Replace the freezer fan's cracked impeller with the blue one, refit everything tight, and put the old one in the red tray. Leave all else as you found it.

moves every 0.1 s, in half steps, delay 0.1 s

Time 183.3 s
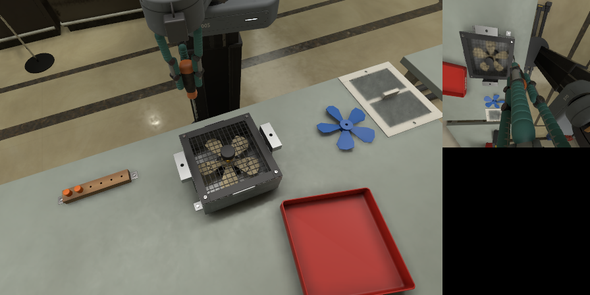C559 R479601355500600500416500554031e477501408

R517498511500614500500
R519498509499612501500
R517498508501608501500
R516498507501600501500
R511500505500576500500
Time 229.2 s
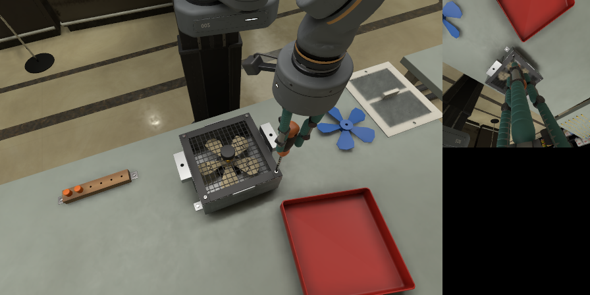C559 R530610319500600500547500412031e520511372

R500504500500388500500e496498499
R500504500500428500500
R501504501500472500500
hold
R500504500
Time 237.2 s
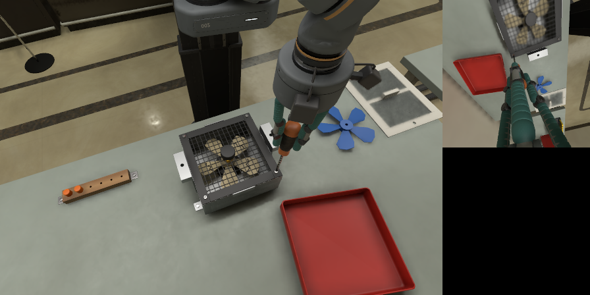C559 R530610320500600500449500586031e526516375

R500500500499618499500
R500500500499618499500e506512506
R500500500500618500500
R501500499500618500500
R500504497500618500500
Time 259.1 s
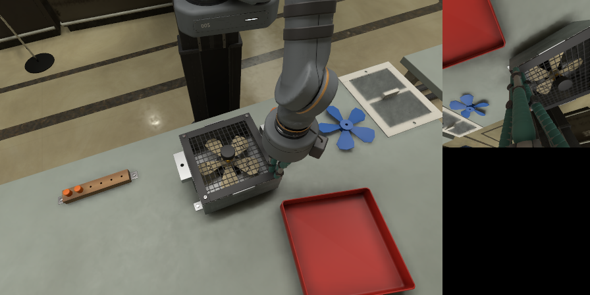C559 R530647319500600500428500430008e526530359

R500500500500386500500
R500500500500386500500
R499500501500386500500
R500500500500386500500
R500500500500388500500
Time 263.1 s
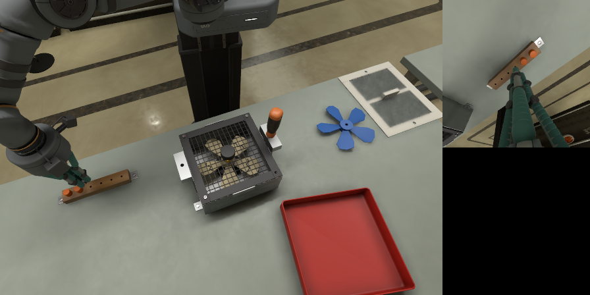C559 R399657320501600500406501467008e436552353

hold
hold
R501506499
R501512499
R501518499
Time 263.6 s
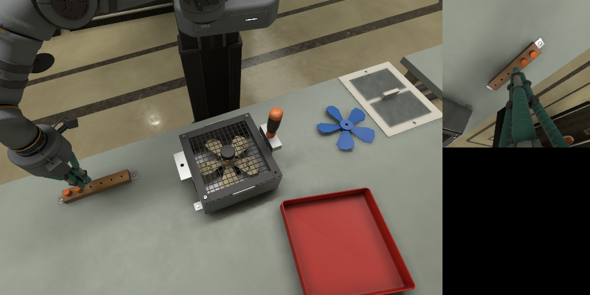C559 R400658319500600500406501467008e436552353

R500520500499500501500
R500516500
R500510500
hold
hold
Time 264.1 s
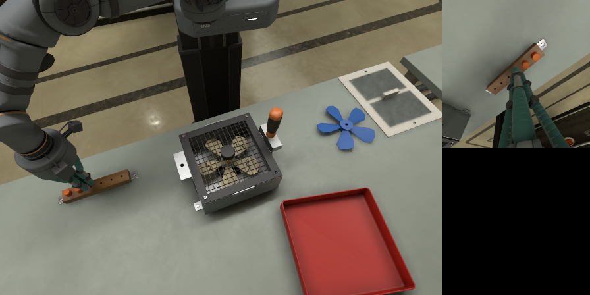C559 R399661319500600500406500467008e436554352

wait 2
R500504500
R500506500
R500508500
R500506500
R500504500
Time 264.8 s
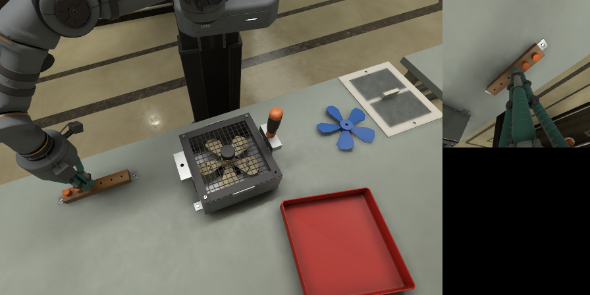C559 R400662319500600500406500467008e436555352

hold
hold
R500504500
R500508500
R500510500
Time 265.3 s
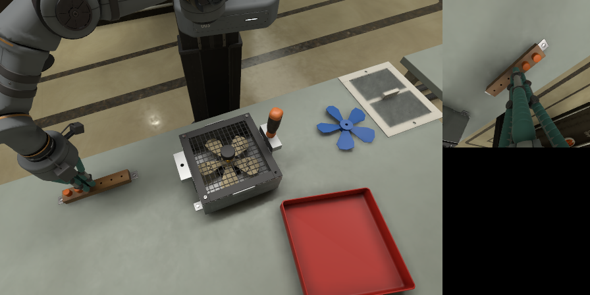C559 R399664319500600500406500467008e436556352

R500510500
hold
hold
hold
R500500500500500500512
hold
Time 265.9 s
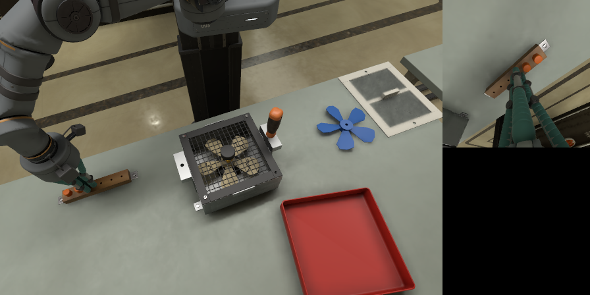C559 R399665319500600500406500467008e435557352

hold
hold
hold
hold
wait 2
R500486500
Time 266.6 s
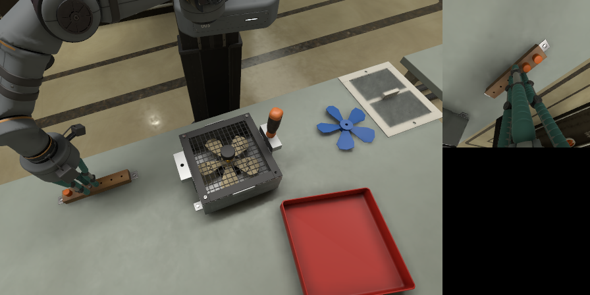C559 R399665319500600500406500467020e435557352

R504470501
R514448505500504500500
R530434512500512500500
R553430523500522500500
R576438531501530499500
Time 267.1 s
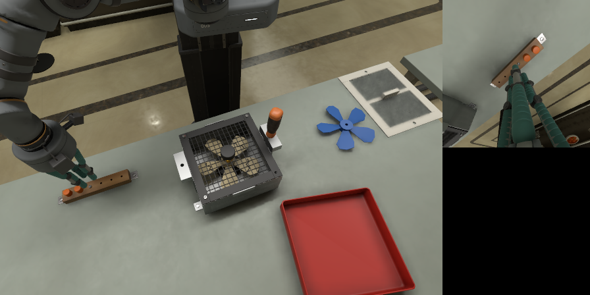C559 R406651322499600499403499475020e443544355

R593446536503536500500
R598454539503540500500
R603456540503542497500
R603458543503542497500
R603462543503542497500
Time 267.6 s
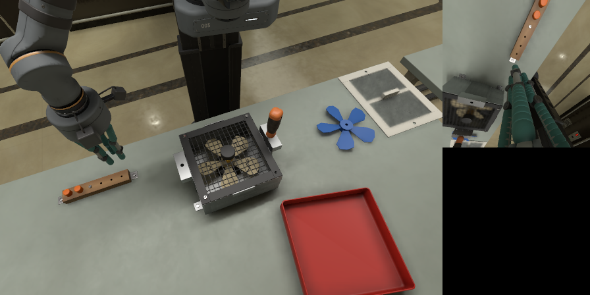C559 R431638332499600499401499511020e465526364

R606470543501542499500
R608480543501542499500
R608488543503544497500e580472541
R608494543503544497500
R610498544501544499500
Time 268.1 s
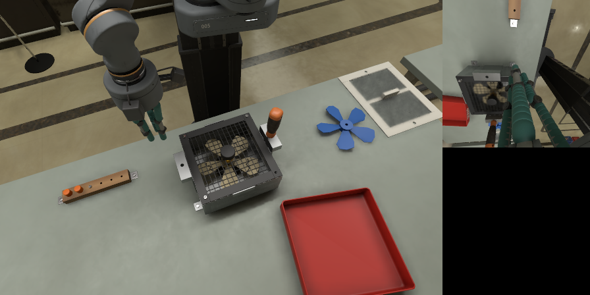C559 R460633343500600499413500548020e487517375

R610500544501544499500
R610502544501544499500
R608502543501544499500
R608500543501544499500
R608500543501544499500
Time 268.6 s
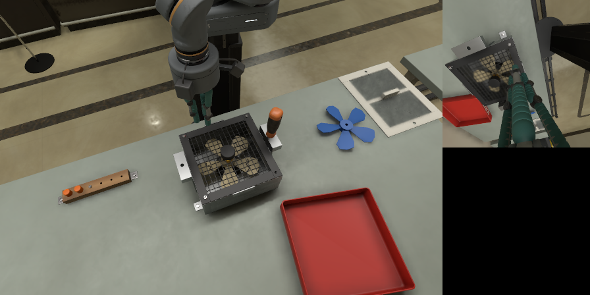C559 R489633355500600499439500579020e506511386

R606502543501542499500
R596512539501538499500
R580520532501534499500
R554524521501524499500
R529522511500512497500
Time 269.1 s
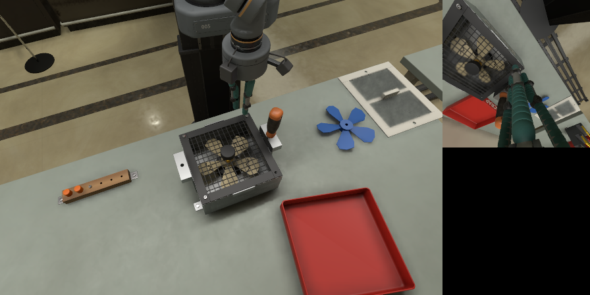C559 R512637364499600500467500594020e519511392

R511514503500504497500
hold
hold
hold
hold
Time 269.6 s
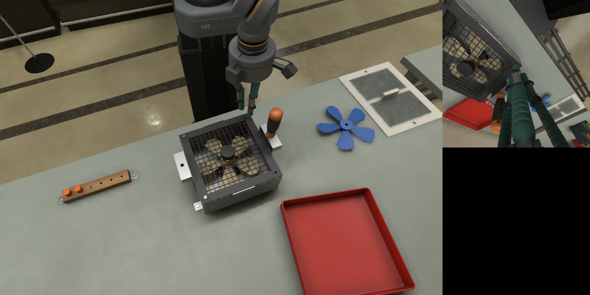C559 R514638364500600500469500595020e519512391

R499506501
R499514501
R500522503
R500528500
R500530500500502500500
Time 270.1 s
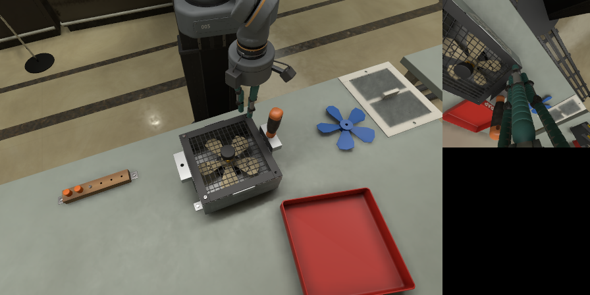C559 R514643365501600500469500595020e518515387

R500528500
R500520500
R500512500
R500506500e503508503
hold
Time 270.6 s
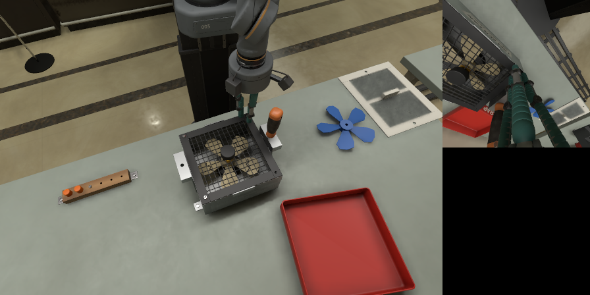C559 R514648365501600500470500595020e518518384

hold
hold
R500500500500500500486
hold
hold
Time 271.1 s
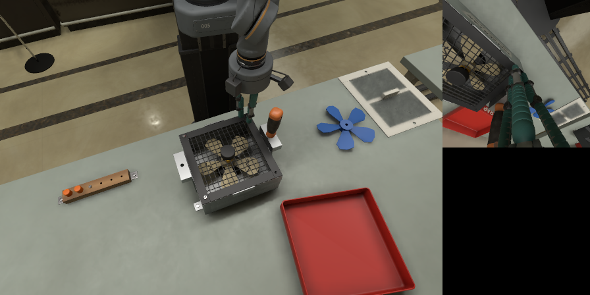C559 R514648365500600500469500595015e518518385

hold
hold
hold
R501500499500500500497
hold
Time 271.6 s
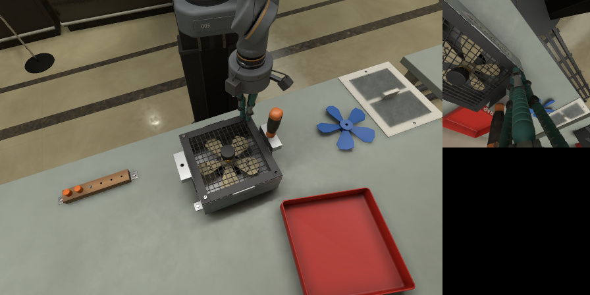C559 R514648365500600500470500595008e518518385

hold
hold
hold
R501500499500484500500
R501500499500462500500
R501500499500434500500
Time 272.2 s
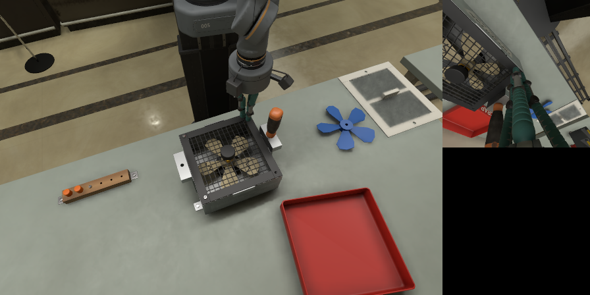C559 R514648365500600500458500591008e518518384

R501500499500410500500
R501500499500396500500
R501500499499388499500e500500503
R500500500499386499500
R500500500499386501500
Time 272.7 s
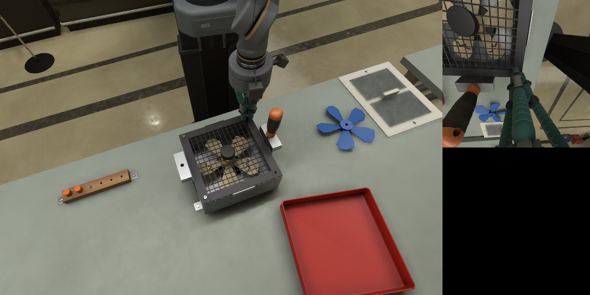C559 R514648365500600500402500518008e518518384

R501500499500386500500e501500501
R500500500500386500500
R500500500500386500500
R500500500500384500500e502502504
R500500500500384500500
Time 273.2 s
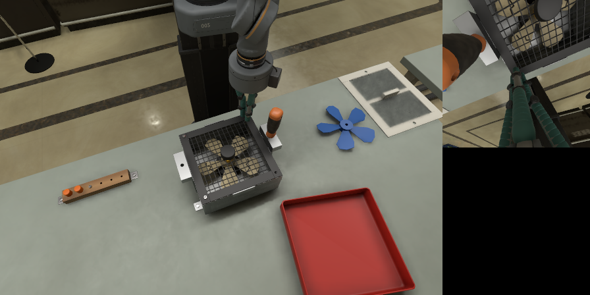C559 R514648365500600500436500423008e518518384

R501500501500386500500
R500500500500386500500
R500500500500386500500
R500500500500386500500e503502506
R500498500499386501500
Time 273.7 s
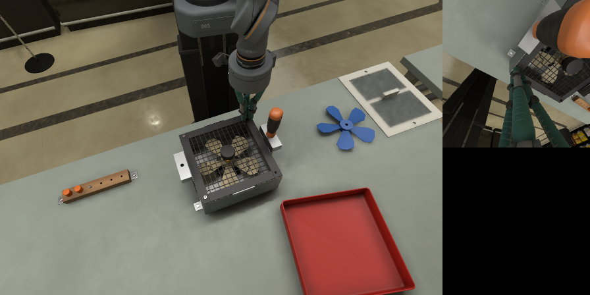C559 R514648365501600500535500406008e517518384

R501494501499394501500
R500486500500406500500e502488510
R500464500500428500500e505478530
R500440500500452500500e507456542
R500424500500474500500e504446540
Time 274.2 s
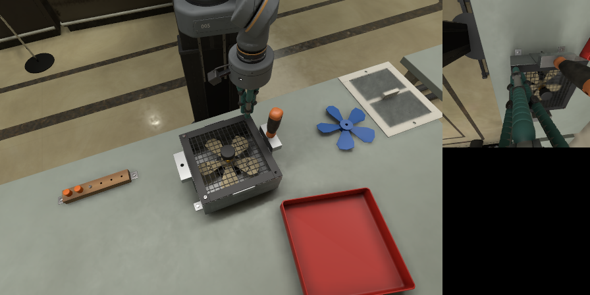C559 R514640365500600500590500456008e519512390

R499418499501490501500e500444544
R499412499e491450558
R493400499501502499500e484464584
R486394497501508499500e476480583
R466414489501524499500
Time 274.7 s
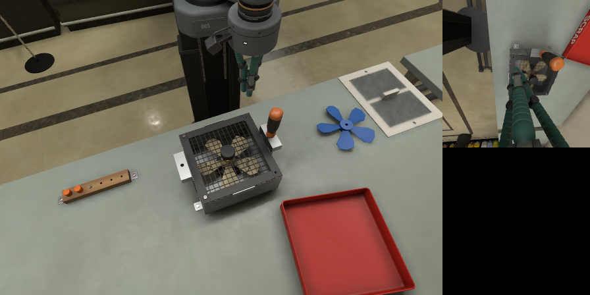C559 R512614364499600499591500459008e517501409

R440450476501540499500
R414490462503556497500
R397520457501566499500
R389536454500570500500
R390538456501572501500
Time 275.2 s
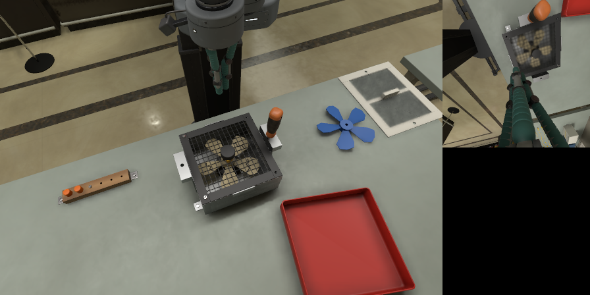C559 R490612355501600500560500420007e507502398

R391540454500572503500
R390540453499572501500
R389540454499572501500
R387540456499572501500
R390540456497570503500
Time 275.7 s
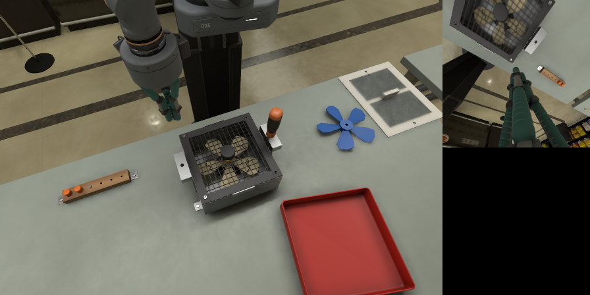C559 R461623344501600501499501400008e485508377

R391542454497570503500
R391544454499570501500
R391546454499570501500
R393550456497570503500
R396552456497568503500
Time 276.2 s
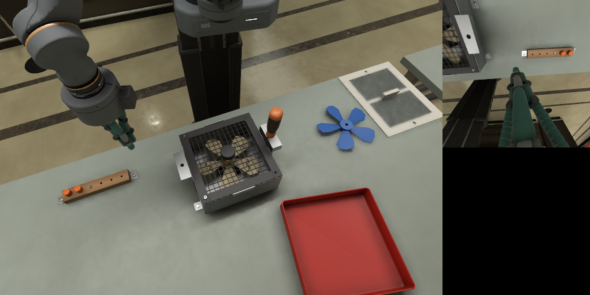C559 R432635332501600501439501421007e462522363

R397552457497568503500
R401556458497564503500
R416566464499554501500
R439568472499540501500
R464558482497524503500
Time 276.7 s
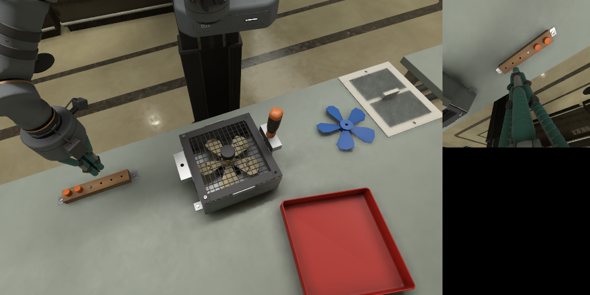C559 R409651323501600501408502462007e442542354

R486540489497510503500
R498518496
hold
hold
hold
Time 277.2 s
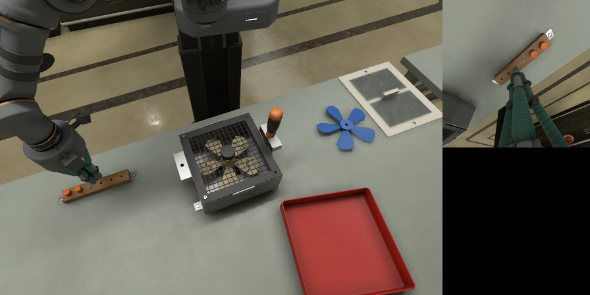C559 R407656322500600500406500466007e440546353

hold
R500506497499502501500
R499512499
R500518500
R499520499
R499518499
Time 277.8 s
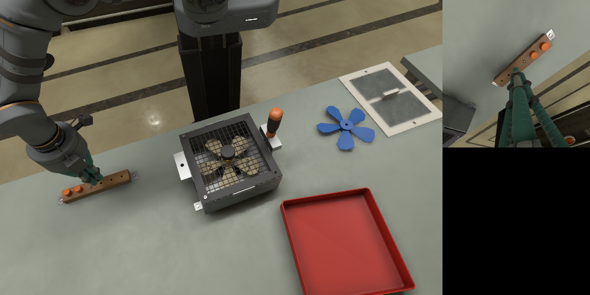C559 R407659322500600500406500467007e440548353

R500510500
R500504500
hold
hold
R499502501
R499506501
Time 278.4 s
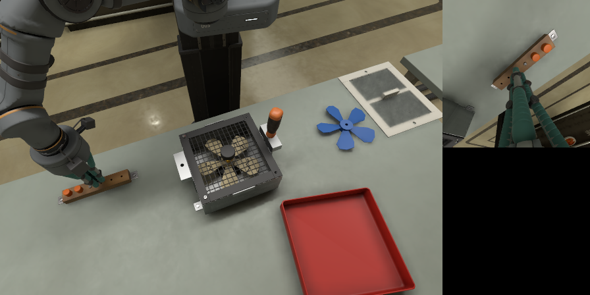C559 R406661322500600500406499467007e440549352

R500508503
R500506500501500499500
R500504500
hold
hold
